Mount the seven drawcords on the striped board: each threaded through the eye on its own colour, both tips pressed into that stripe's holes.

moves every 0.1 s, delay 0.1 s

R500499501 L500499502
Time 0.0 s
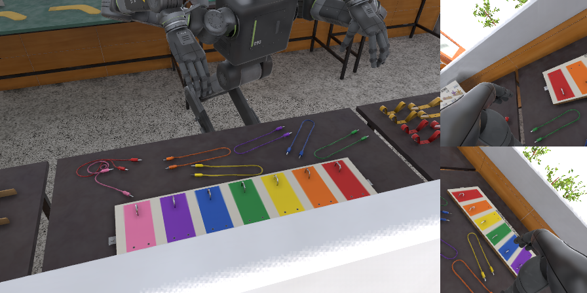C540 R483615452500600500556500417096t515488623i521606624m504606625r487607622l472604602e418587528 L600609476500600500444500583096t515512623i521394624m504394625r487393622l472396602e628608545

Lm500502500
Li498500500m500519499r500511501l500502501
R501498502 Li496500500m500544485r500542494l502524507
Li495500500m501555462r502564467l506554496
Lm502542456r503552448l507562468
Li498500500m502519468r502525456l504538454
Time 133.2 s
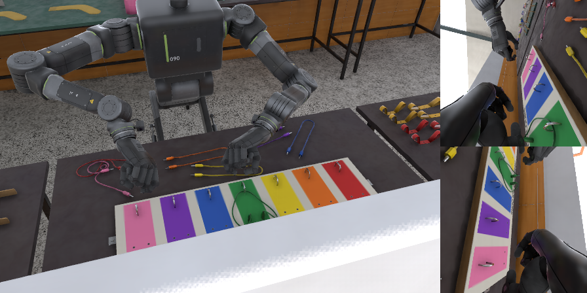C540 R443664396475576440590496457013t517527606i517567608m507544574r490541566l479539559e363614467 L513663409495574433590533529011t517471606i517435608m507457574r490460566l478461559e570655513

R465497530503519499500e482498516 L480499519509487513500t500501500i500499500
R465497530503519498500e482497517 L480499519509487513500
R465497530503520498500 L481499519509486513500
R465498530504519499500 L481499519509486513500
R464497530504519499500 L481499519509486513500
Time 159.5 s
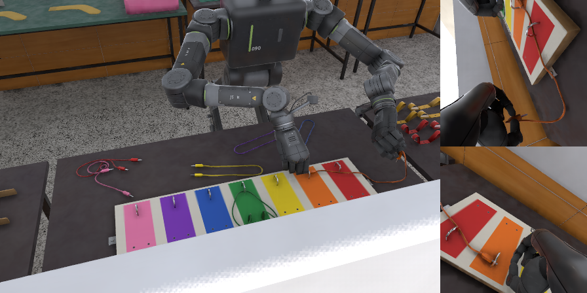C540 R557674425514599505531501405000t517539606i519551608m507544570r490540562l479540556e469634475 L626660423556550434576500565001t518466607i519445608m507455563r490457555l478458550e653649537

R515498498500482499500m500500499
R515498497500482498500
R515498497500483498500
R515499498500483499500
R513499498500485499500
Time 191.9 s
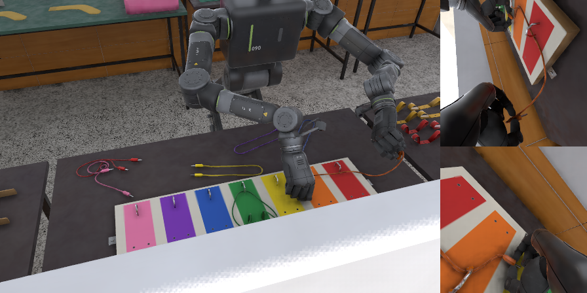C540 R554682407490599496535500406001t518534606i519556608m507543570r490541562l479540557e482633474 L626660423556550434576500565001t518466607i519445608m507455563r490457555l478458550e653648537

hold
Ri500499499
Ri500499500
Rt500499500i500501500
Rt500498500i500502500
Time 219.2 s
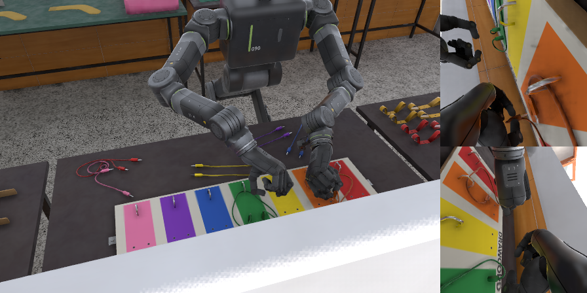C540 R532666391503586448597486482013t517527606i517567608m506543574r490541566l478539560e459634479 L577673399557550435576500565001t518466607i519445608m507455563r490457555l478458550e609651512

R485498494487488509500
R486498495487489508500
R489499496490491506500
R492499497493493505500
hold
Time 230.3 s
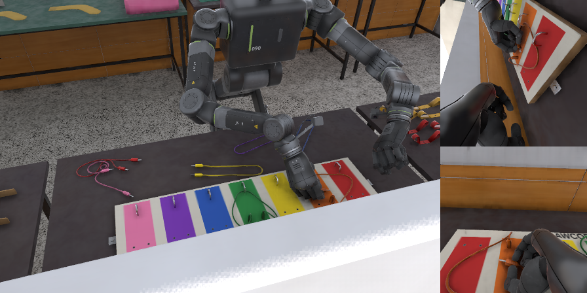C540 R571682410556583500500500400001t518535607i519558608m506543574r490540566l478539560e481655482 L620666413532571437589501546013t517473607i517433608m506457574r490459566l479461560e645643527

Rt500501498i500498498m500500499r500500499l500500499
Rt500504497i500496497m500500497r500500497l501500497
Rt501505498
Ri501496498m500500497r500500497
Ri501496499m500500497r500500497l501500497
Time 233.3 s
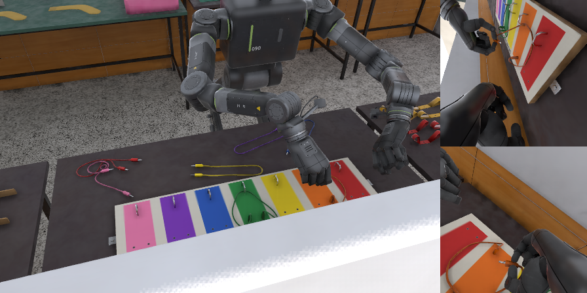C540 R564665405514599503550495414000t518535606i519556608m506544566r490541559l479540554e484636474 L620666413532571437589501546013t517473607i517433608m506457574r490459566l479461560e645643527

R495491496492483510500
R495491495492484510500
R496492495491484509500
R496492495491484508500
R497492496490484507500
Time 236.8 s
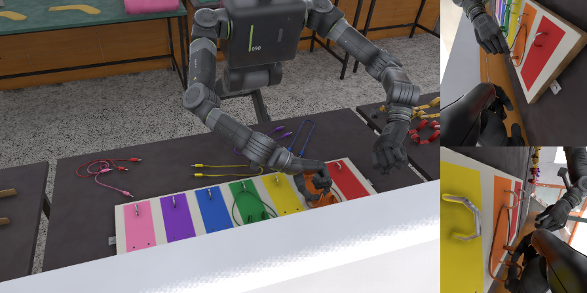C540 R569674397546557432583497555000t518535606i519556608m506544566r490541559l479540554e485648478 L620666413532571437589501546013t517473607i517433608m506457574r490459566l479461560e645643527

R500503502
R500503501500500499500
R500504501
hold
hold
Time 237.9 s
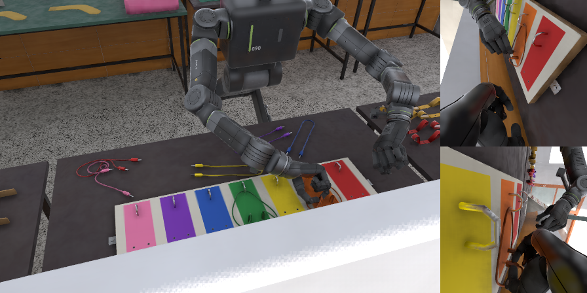C540 R569677398548558435583493555000t517535606i519556608m506544567r490541559l479540554e486650479 L620666413532571437589501546013t517473607i517433608m506457574r490459566l479461560e645643527

R498507500502500502500t503515492i503485490m500500497
R498508500502500502500t503517490i503483488r500501498l500501498
Rt504519489i505481486m500501498
Rt504521487i505479484
Rr500501499
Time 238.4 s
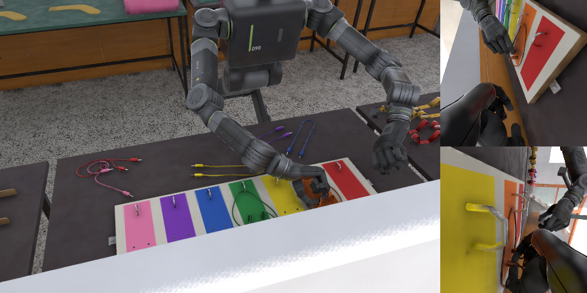C540 R569679398547561436583493555000t516536606i518556609m506545563r490543557l478542551e487649479 L620666413532571437589501546013t517473607i517433608m506457574r490459566l479461560e645643527

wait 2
R499501501
R499499502t503516491i504483489
Rt501506498i501494497
Rt500499500i500501500
Rt500498500
Rt500497500i500502500
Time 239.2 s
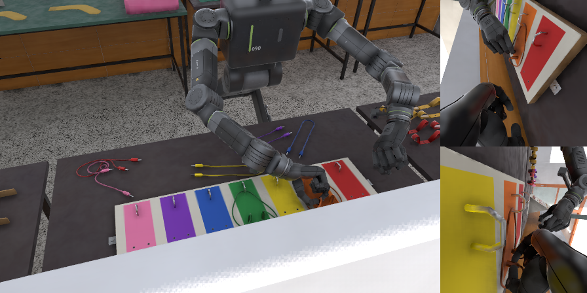C540 R569679398547561436583494555001t516535606i518556609m506545563r490543556l478542551e487649479 L620666413532571437589501546013t517473607i517433608m506457574r490459566l479461560e645643527

Rt500497500i500503500
R500498500t500494500i499508499m500499502r500499501l500499501
Rt501495501i499508499m500499505r500500503l500500503
Rt501497500m500500506r500499504l500499504
R500498502i500502500m500500506r500497505l501498506
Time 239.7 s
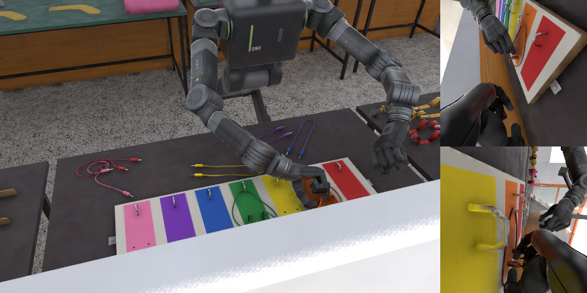C540 R569679398547561436583494555010t516529606i518564608m506544565r490543557l478541552e487649479 L620666413532571437589501546013t517473607i517433608m506457574r490459566l479461560e645643527

R499497503m500500506r500498506
R494492509m500499505l500499502e485501501
R488483516l500500502e472501502 L498499502
R484469519r500500502e466497502 L487498506502498503500
R483459517500502499500e469491501 L473498510504495508500e497501498
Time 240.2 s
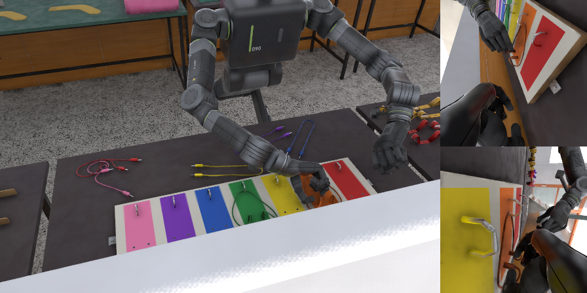C540 R567676401547561436583494555011t517529606i518566608m506544574r490541564l478540558e481650479 L620666413532571437589501546013t517473607i517433608m506457574r490459566l479461560e646644527

R476464514502509499500 L461498514506492512500
R466477513503515499500 L455498516506490514500
R461489513504518499500l501499500 L452498517507490515500
R461495512504519498500 L453498517507490515500
R464497511504519498500 L454497517507489516500
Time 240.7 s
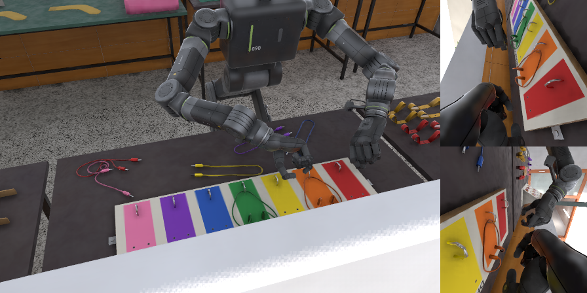C540 R552663407535563431592491539011t517529606i518566608m506544574r490540566l479539559e460647482 L601666420525582448580513558013t517473607i517433608m506457574r490459566l479461560e642646525

R465498511504520498500 L454499518508489516500
R466498510504520499500 L455498517508489516500
R467499510504519499500 L456498517507490516500
R467498510504520499500 L456498517507490516500
R468498510504520499500t500499500 L457498516507490515500
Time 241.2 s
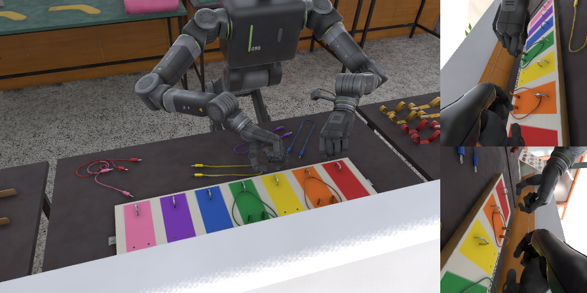C540 R533662412513567427599487506011t517529606i518566608m506544574r490540566l479539559e443646490 L577666428509592462563524574013t517473607i517433608m506457574r490459566l479461560e633653522

R468497509504520499500 L457498516508489515500
R469498509504520499500 L457498517508489516500
R469498509504520499500 L456498517507489516500
R469498510504520499500 L456499517507490516500
R469497509503520499500 L456498517507490516500
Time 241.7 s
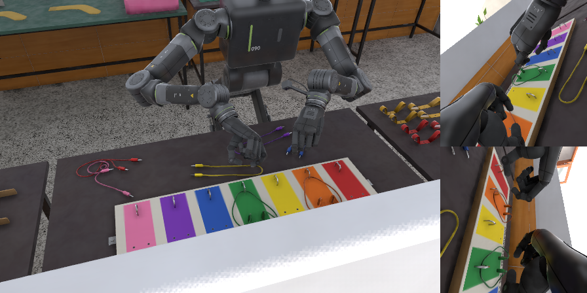C540 R516662416489572431595486471012t517528606i518566608m506544574r490540566l479539559e435646497 L554665436489596474540528587013t517473607i517433608m506457574r490459566l479461560e620660520

R469498509503520499500 L455498518507490515500
R470499510504519499500 L454498518507489515500e468510500
R469498510504520499500 L453499518507489516500e476502497
R470498509504520499500 L453499518507489516500e484494493
R470497509504520499500i500501499 L454501518507490515500e487490491
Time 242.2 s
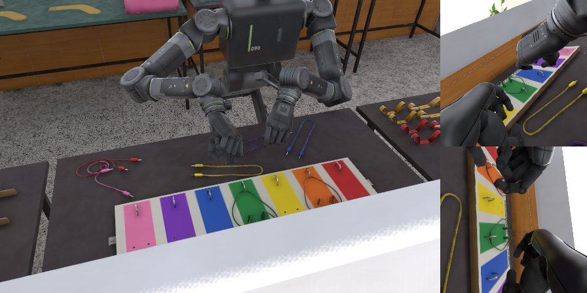C540 R499662420469576443579487440012t517528606i518566608m506544574r490540566l479539559e430646502 L530665444467592481516525596013t517473607i517433608m506457574r490459566l479461560e605665520

R469498509504520499500 L460514516507492513500e492492493
R468498510504519500500 L469528513505493510500e498496496
R468498510504519500500 L482536508503496506500e506496498
R467497510504520499500t500499500 L494533504e510494498
R467497510504520499500 L501519501500500501500e509495498
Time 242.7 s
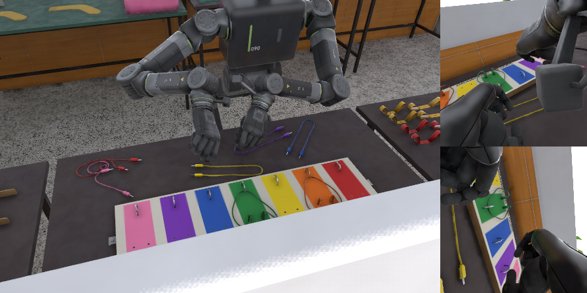C540 R482662425454580462554491416012t517528606i518567607m506544574r490540566l479539559e427644504 L511675451452586484499517599013t517473607i517433608m506457574r490459566l479461560e603662517

R465498510504520499500 L502507501e504498499
R464498510504520499500
R464497511504520499500 L500498501
R465497511504518500500
R468498510503516500500
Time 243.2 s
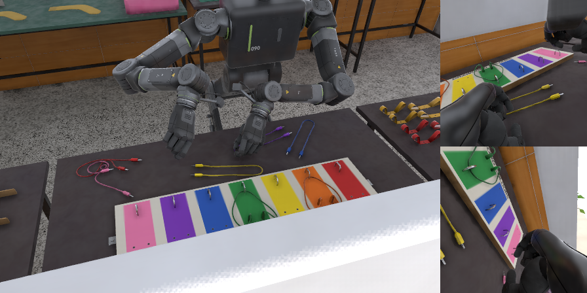C540 R462661431447584487519497402013t517527606i518567607m506544574r490540566l479539559e422639508 L511680451451586484498517599013t517473607i517433608m506457574r490459566l479461560e605661516

R474498508502513500500
R482498506502509500500
R491498503501505500500
hold
R501498501
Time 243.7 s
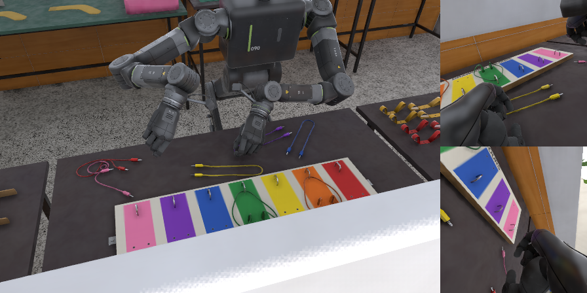C540 R452661434446584499502500400013t517527606i518567607m506544574r490540566l479539559e420638510 L511680451451586484498517599013t517473607i517433608m506457574r490459566l479461560e605661516

hold
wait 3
R502499501 L501498501
hold
hold
hold
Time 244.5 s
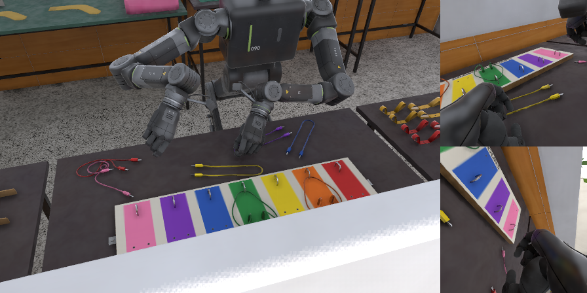C540 R452661434446584499502500400013t517527606i518567607m506544574r490540566l479539559e421638509 L511680451451586484498517599013t517473607i517433608m506457574r490459566l479461560e605661516

B500496500
L501499501 B500486500
R499499501 B500472500
B501460499
B501454499
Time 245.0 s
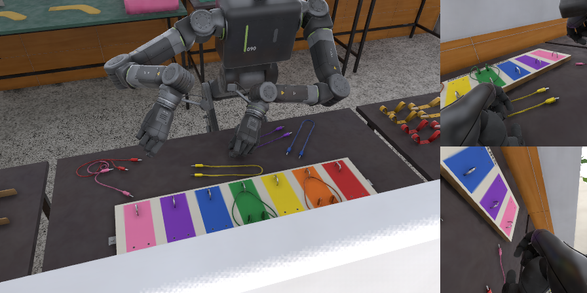C540 R446660432445584498502500400013t517527606i518567607m506544574r490540566l479539559e415638508 L505679449450585484498517598013t517473607i517433608m506457574r490459566l479461560e600661515

B501457499
B500466500
B500481500
hold
hold
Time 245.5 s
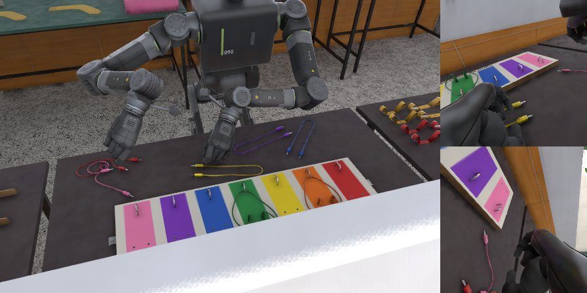C540 R427661427446584499502500400013t517527606i518567607m506544574r490540566l479539559e397638503 L486680444451586485499517599013t517473607i517433608m506457574r490459566l479461560e582661509

hold
hold
hold
hold
hold
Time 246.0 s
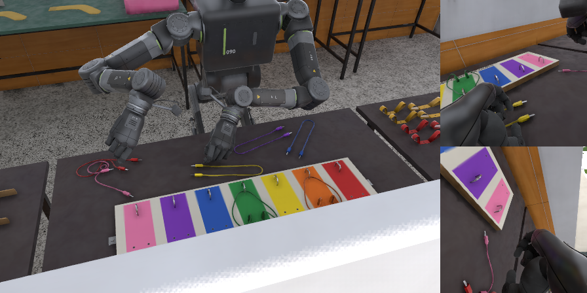C540 R428661427446584499502500400013t517527606i518567607m506544574r490540566l479539559e397638503 L487680444451586485499517599013t517473607i517433608m506457574r490459566l479461560e581661509

hold
hold
hold
hold
L494502498t500498499i500502499e495494495
L488506494t501496499i501504499m500500498r500500498l500500498e491489492
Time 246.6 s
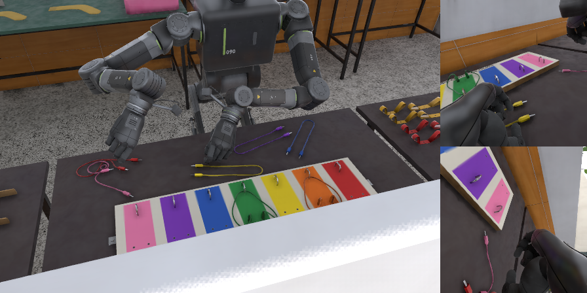C540 R428661427446584499502500400013t517527606i518567607m506544574r490540566l479539559e397638503 L488680444451586484499517599013t517473607i517433608m506457574r490459566l479461560e582661509

L487509493t500499500i500501500m501500500r500501500l500501500e490489492
L491511496t500498499i500502499m500500499r500500499l500500499e492493495
L495511499t500501500i499500500m500500501r500500501l500500501e496497497
L499510500t500498499i500503499m499500500r500500499l500499500e499498499
L501506501t500500501i500500501m500500501r500500501l500500501e500499500
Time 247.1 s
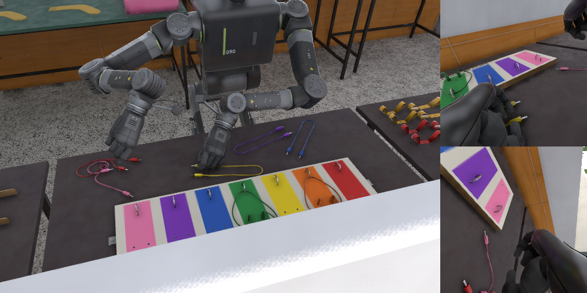C540 R428661427446584499502500400013t517527606i518567607m506544574r490540566l479539559e397638503 L483685441451586485499517599009t517470605i518436607m506457573r490460565l479461559e578657506

Lt500499500i500501500r500499500e500499500
L501500501t500501501i500499501r500500501
Lt500498500i500502500
Lt500496500i500505500
hold
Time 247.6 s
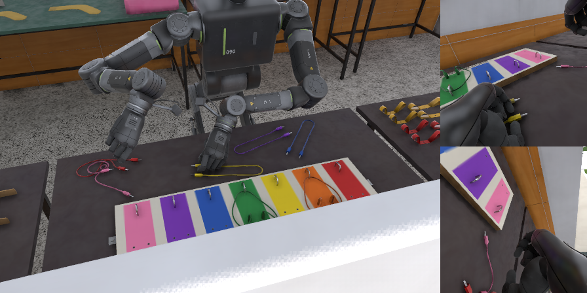C540 R428661427446584499502500400013t517527606i518567607m506544574r490540566l479539559e397638503 L483687441451586485499517599007t517469606i518437608m506457574r490460566l478461560e579657506

Lt500496500i501505500
Li501505500
Li501505500
Lt500504500i500505500
Lt500500499i500501499r500500499
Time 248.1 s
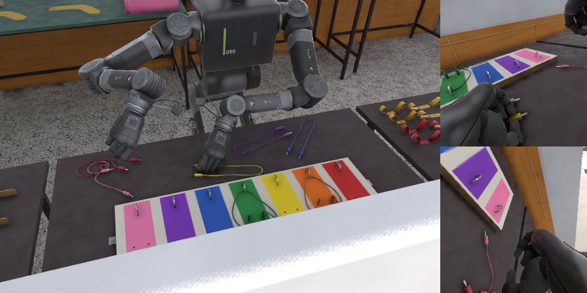C540 R428661427446584499502500400013t517527606i518567607m506544574r490540566l479539559e397638503 L483687441451586484499517599000t517465607i519444608m506457574r490460566l478461560e579657506

Lt500497498i500502498m500500498r500500497l501500498
Lt501494497i501504496m500500497
Lm500500497r500500497l501499497
Lt500494498i501507497m500500497r500500497l501500497
Lt500494498m500500497r500500497
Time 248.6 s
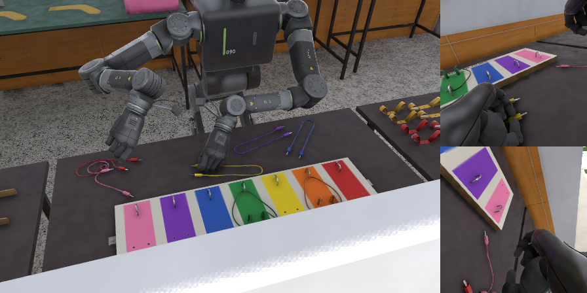C540 R428661427446584499502500400013t517527606i518567607m506544574r490540566l479539559e397638503 L483687441451586485499517599000t518466606i519444607m506457571r490460562l479460557e579657506

Lm500500497r500500497l500500498
Lm500500497r500500497l500500498
hold
Lm500500497r500499497l500499498
hold
L501498501499500501500m500500497l500499498
L501497501e501495497
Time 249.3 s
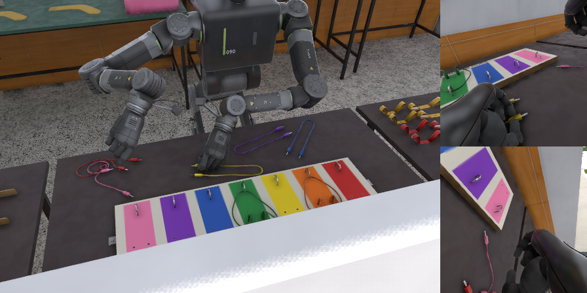C540 R428661427446584499502500400013t517527606i518567607m506544574r490540566l479539559e397638503 L483687441451586484499517599000t518466607i519445608m507457565r490459557l479460553e579657506

L500496501500499501500m500499498r499499499l500499499e501491495
L500495501e501489494
L500492501e501487493
L501484501t501493496m500499500r500498499e503480491
L502477501e504476490
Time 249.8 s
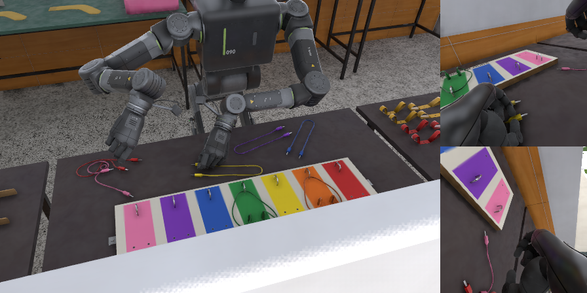C540 R428661427446584499502500400013t517527606i518567607m506544574r490540566l479539559e397638503 L483683441450585484497517598001t517466607i519445608m507455563r490458556l478458551e580651503

L505472501e505480492
L514472500501501498500e509486495
L525473500502501495500e518485497
R509499502 L536476499503501493500e525480498
R524502503 L541479499503501493500e529477499
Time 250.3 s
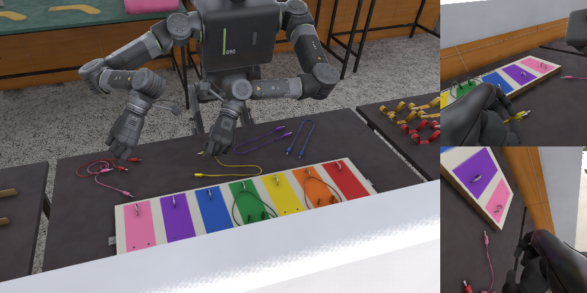C540 R428661427446584499502500400013t517527606i518567607m506544574r490540566l479539559e397638503 L490672441453587485499516599001t518466607i519445608m507455563r490457556l478458551e585644501

R538506503 L544480498503502493500
R545508503 L544481498503502492500
R547508503 L544480498504502492500
R547507504 L543481499504501492500
R546507504 L543481499504501493500
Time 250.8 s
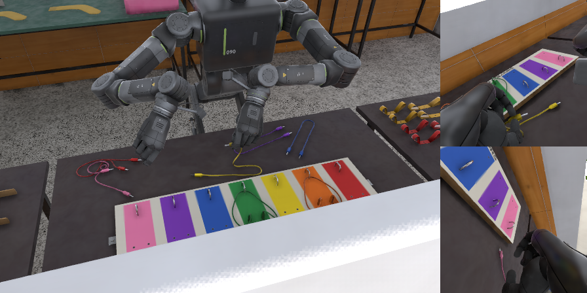C540 R448665428446584499502500400013t517527606i518567607m506544574r490540566l479539559e408646494 L512663440465593492503510599001t518466607i519445608m507455563r490457556l478458551e600633502

R546508504e534511478 L543481499503502492500e523478508
R548509504e528494476 L544480498503502492500e523477508
R549507504e524476472 L544481499504501492500e521479509
R546508504e523471473 L540483499504501493500e517484509
R542511504e526479477 L533485499503501494500e514487507
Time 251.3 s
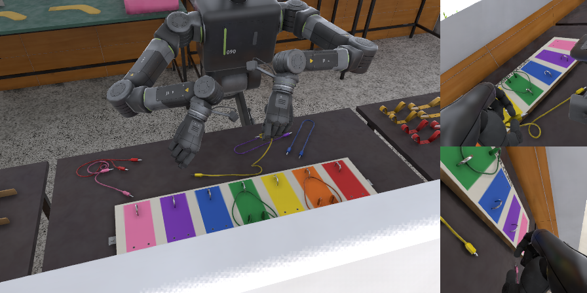C540 R472669430445584499502499400013t517527606i518567607m506544574r490540566l479539559e424647482 L534654440477597499506503600001t518466607i519445608m507455563r490457556l478458551e612623507

R533517503e522492485 L522489500502501496500e509491505
R519523502 L511495501
R507521501
R501513502
hold
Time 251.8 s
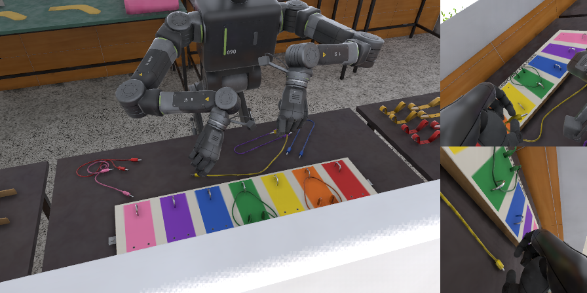C540 R483679431445584499502500400013t517527606i518567607m506544574r490540566l479539559e432644476 L542651440482598501507500600001t518466607i519445608m507455563r490457556l478458551e616619509

hold
hold
hold
hold
hold
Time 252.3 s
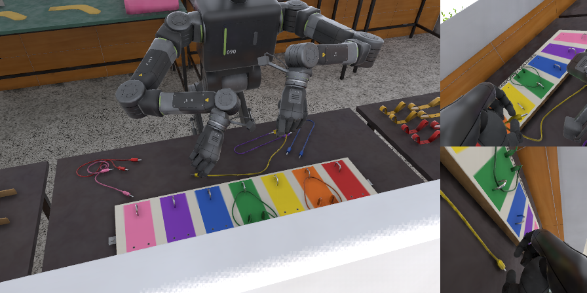C540 R483679431446584499502500400013t517527606i518567607m506544574r490540566l479539559e432644476 L542651440482598501507500600001t518466607i519445608m507455563r490457556l478458551e616619509

hold
hold
hold
hold
hold
